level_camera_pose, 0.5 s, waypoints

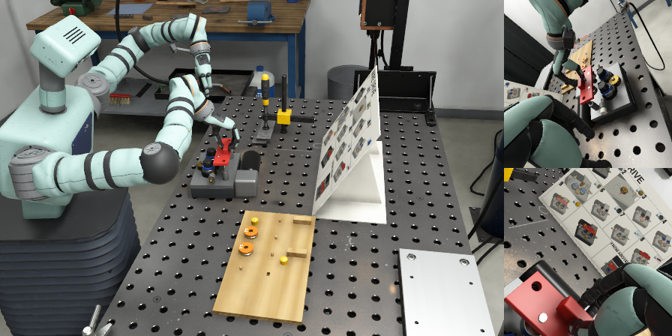R -108 688 1151, 0 100 0, 99 0 -10, 9, tips 13 27 104, 18 49 105, 3 50 105. L -181 622 1381, 0 100 0, -37 0 93, 18, tips 12 -18 104, 13 -61 106, 5 -36 62. Camera 814, -3 55 83, 100 5 0
R473672538500600500599500490009t500500500i500500500m500500500 L455656595500600500463500593018t500500500i500500500m500500500

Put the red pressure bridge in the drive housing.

R473672537500600500599500490000t502514495i500491496m500496498 L455655595500600500463500593017
